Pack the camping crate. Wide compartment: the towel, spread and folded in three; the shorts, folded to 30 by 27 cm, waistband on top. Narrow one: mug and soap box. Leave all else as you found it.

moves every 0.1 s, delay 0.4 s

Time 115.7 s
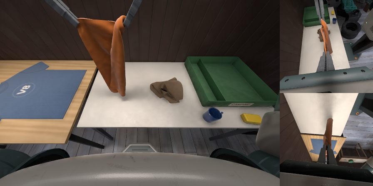C555 R489538358443582498496495400006e602502322 L442537357557582501502500400003e363504284 E500554

R501499494504495500500 L501498495
R501498492505491500500e498501501 L501498493500500501500
R501498492506490500500 L501498491
R501498491507488500500 L501498490500500502500
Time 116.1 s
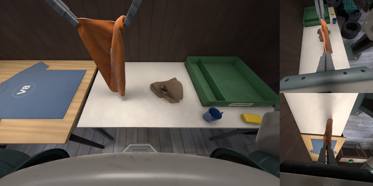C555 R489538358443582498496495400006e602502322 L442537357557582501502500400003e363504284 E500554

R500498490508487499500 L501498490
R500498489508486499500 L501498489
R500498489508485499500 L501498489500500501500
R500498488509484500500 L500498488500500502500
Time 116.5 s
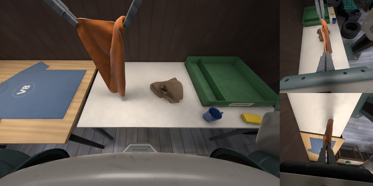C555 R489537356443582498504500400006e603502322 L442537355557582501502500400003e363504283 E500554

R501498487510482500500 L500497487e499496495
R501498486511481500500 L500497486e499496494
R501497486511481499500e497502502 L501497486500500502500
R500498486511481499500e496501502 L500498486
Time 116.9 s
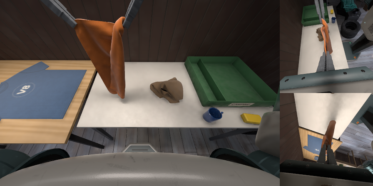C555 R489537353444583496520509403006e602503323 L442536352556583501502500400003e361504281 E500554

R500498486511481499500 L500497486500500502500
R500498486511480499500 L500498486
R500498486511480500500 L501497486500500502500
R501498486511481500500 L501497486
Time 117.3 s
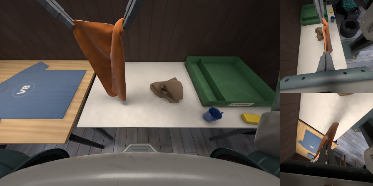C555 R489536349446584495541521411006e602504324 L441536348554584501502500400003e360503278 E500554

R501498486511481500500 L500497486500500502500
R501497486511481499500e496501502 L500498486
R500498486511480499500e495500502 L500498486500499502500
R500497486511481499500 L500498486500500502500
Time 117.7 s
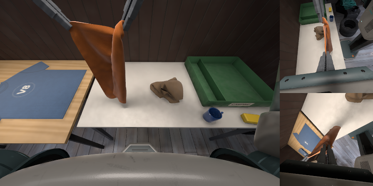C555 R488536345448585494558530424006e601504325 L441535344552585501502500400003e359503276 E500554

R500497486511481499500 L500497486500500502500
R501498486511481499500 L501497486500500502500
R501499486511480499500 L501497486
R500498486511480500500 L500498486500500502500
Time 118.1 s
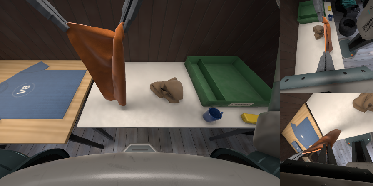C555 R488536340450586493575539447006e600505325 L441535339551586501502500400003e358503273 E500554

R500498486511481500500 L500498486
R500498485511481499500e496500502 L500497486500500502500
R501498486511481499500e495498501 L500497486500500502500
R500497486511480499500 L500497486
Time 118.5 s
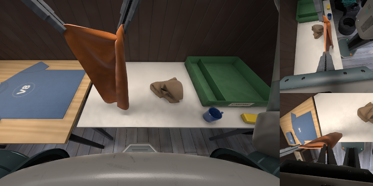C555 R488535336452588494585544471006e599505326 L441534335549587501502500400003e357503271 E500554

R501497486511481499500 L500498486500500502500
R500498486510481499500 L501498487
R501498487510482499500 L501498487500500502500e500496494
R500498487510482500500 L500498487
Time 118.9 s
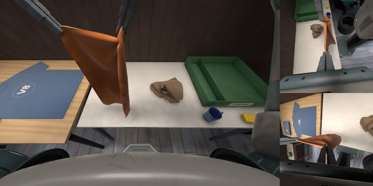C555 R488535331454589494589546497006e597505326 L440534330547588501502500400003e356503269 E500554

R501498488509483500500 L500497488499499502500
R501498488509485500500 L500497488
R501499489508486499500 L501498489500500502500
R501499490507487499500e496499501 L501498490
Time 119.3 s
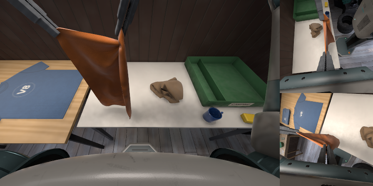C555 R487534327456590496587544523006e596505327 L440534326545589501502500400003e356502267 E500554

R500498491507488499500 L501498491
R501498492506489500500 L501498492500500501500
R501498493505491500500 L501498493
R501499495503494500500 L501498495
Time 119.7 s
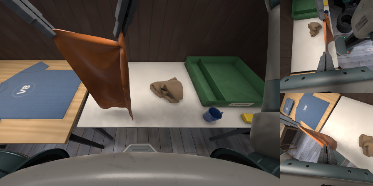C555 R487534324457590497581540544006e594506328 L440533322543590501503499400003e355502265 E500554

R501499497502497500500
L501499498
hold
hold
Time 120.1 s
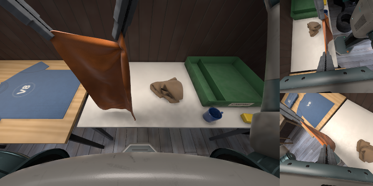C555 R487534321458591498574536557006e594506328 L440533320542591501502500400003e355502264 E500554

hold
hold
hold
hold
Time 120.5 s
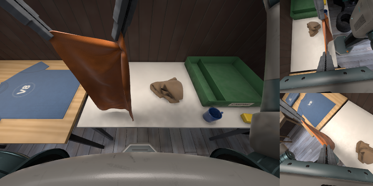C555 R487534321458591499573535559006e593506328 L440533319542591501502500400003e355502264 E500554

hold
hold
hold
hold
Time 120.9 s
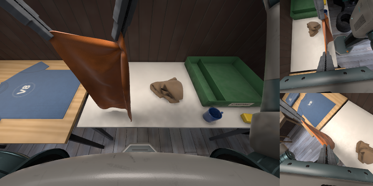C555 R487534321458591499573535559006e593506328 L440533319542591501502500400003e355502264 E500554

hold
hold
hold
hold
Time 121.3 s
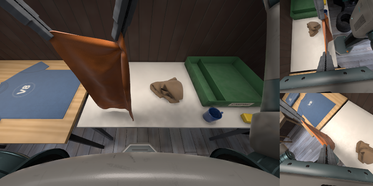C555 R487534321458591499573535559006e593506328 L440533319542591501502500400003e355502264 E500554

hold
hold
hold
hold
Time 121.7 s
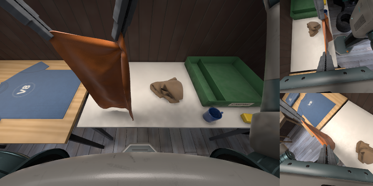C555 R487534321458591499573535559006e593506328 L440533319542591501502500400003e355502264 E500554

hold
hold
hold
hold
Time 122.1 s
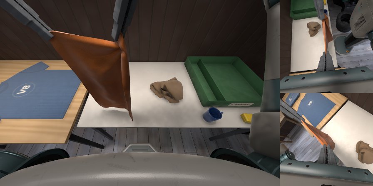C555 R487534321458591499573535559006e593506328 L440533319542591501502500400003e355502264 E500554

hold
hold
hold
hold
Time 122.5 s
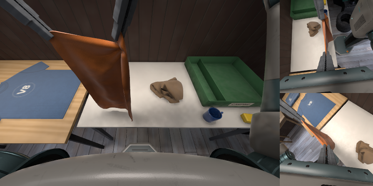C555 R487534321458591499573535559006e593506328 L440533319542591501502500400003e355502264 E500554

R502499498 L501499498
R503499495501498500500 L502499495
R504499491502496500500 L502499492
R504499488503495500500 L503499489
R504499487503494500500 L503499487
R504500487503493500500 L503499486
R505500487503493500500 L503499486
R505500487503492500500 L503499487
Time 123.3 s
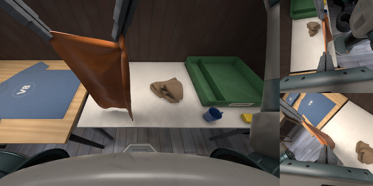C555 R487534320458591499572534561006e593506328 L440533318542591501502500400003e354502263 E500554

R505500486503492500500e502500499 L503500487
R504501487504491500500 L502500487e497506499
R504501487504490500500 L502501487e496508501
R503501488505490500500 L502501488
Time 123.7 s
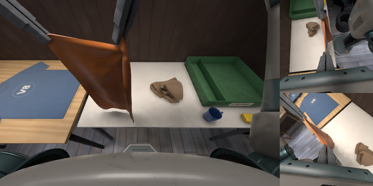C555 R488534316458591499567532567006e594506328 L441533314542591501502500400003e353503262 E500554

R503502489505490500500 L502502489
R503503490505489500500 L502502490
R503503491505489500500 L502502491
R502503493504489499500 L502502493
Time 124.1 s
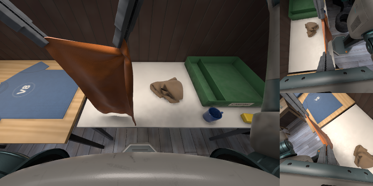C555 R489534312458591499560529575006e594505328 L441533310542591501502500400003e352505260 E500554

R502503494505489499500 L501503494
R501504495505489500500 L501504495
R501506496505490500500 L501506497
R499512498505490500500 L499511499
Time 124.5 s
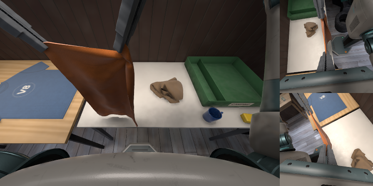C555 R490535309457591499551525582006e594507328 L441535307542591501502500400003e351506260 E500554

R497519501504491500500 L497518501
R494524504503492500500e497518508 L494524504
R492525507503494500500 L492525506
R492523511 L491523511
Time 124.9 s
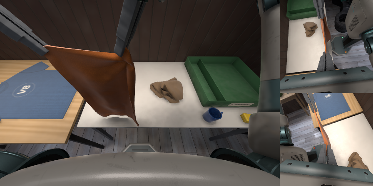C555 R490537307458591499539519590006e593509330 L442536306542591501502500400003e350508259 E500554

R491520515 L490520515
R491519519 L490518519e498507504
R491517522 L490517522
R491518523 L491517523
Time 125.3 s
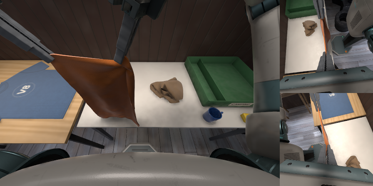C555 R488544308458591498530515594006e591514332 L440544307542591500502500400003e348512259 E500554

R492518522 L492518522
R493518521500501500500 L492518521
R494518520500502500500 L493518520
R494519519499502500500 L494519519
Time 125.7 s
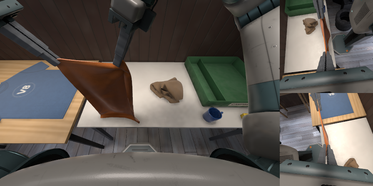C555 R484552315458591499529515595006e589520335 L436551314542591500502499400003e347516260 E500554

R494519519499502500500 L494519519
R495519519499502500500 L494519519
R495518519500502501500 L495518519e502502508
R496518517500502501500 L496517517
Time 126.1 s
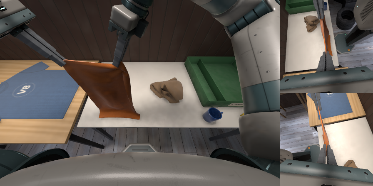C555 R481558322458591499530515594006e588526337 L433558321542591500502499400003e347519262 E500554

R497517516500502500500 L497516516
R498515514500502500500 L497515514
R498514513e500508501 L497514514
R498513512500501500500 L498513513
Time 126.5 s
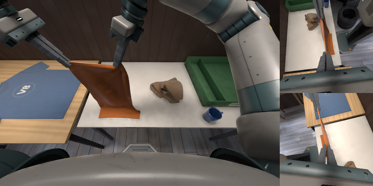C555 R479565330458591498532517593006e587532338 L430565328542591500502499400003e347521265 E500554

R499512512499502500500 L498512511
R499510510 L499510510
R500510509 L499509509
R500506505
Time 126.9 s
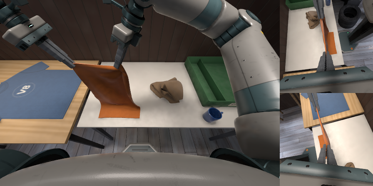C555 R477571335458591499534517593006e586536339 L429570334542591500502499400003e348521268 E500554

L501502502
hold
hold
hold
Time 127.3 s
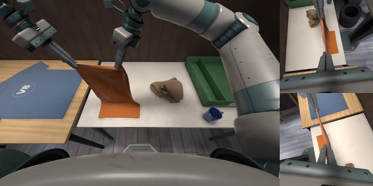C555 R476575339458591498535518592006e586538339 L428574338542591500502499400003e349522270 E500554

hold
hold
hold
hold
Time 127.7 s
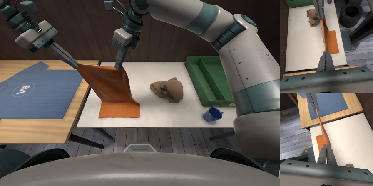C555 R476576340458591499536518592006e586539339 L428575339542591501502500400003e349522270 E500554

hold
hold
hold
hold
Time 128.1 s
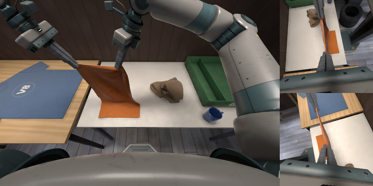C555 R476576340458591499536518592006e586539339 L428575339542591501502500400003e349522270 E500554

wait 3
R502503504500502500500 L501503503501499501500
R502507508 L502507508e504496507
R502511513501503500500 L502511513502499502500
R502513515501504501500 L502513516
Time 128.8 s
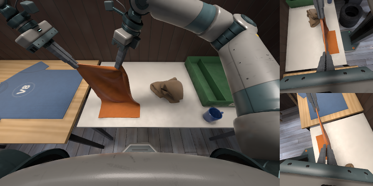C555 R476576340458591499536518592006e586539339 L428575339542591501502500400003e349522270 E500554

R503515517501505501500 L502515517503499502500
R503516518501505501500 L503516518503499502500
R503518520501505500500 L503518520503499502500
R503519522501506500500 L503520521503499503500
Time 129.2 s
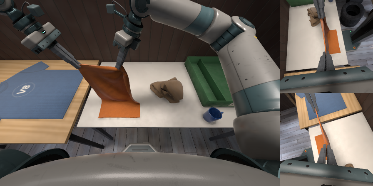C555 R476578343458591499537518591006e586540339 L428577341541591501503500400003e350522272 E500554

R503521524501506500500 L502521524504499503500
R503522525501507501500 L503522525504499503500
R503523526501507501500 L503524526504499503500e511499520
R503524527501507501500 L503525527504499503500
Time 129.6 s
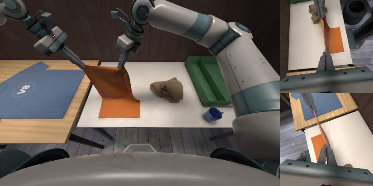C555 R477585350457590503543517589006e587544339 L428584349539592504503503400003e352522276 E500554

R503525528501507500500 L502525527504499503500
R503525528501507500500 L502525527504499503500
R503526527501507500500 L502526527504499503500
R503525527501507501500 L502526527505499503500
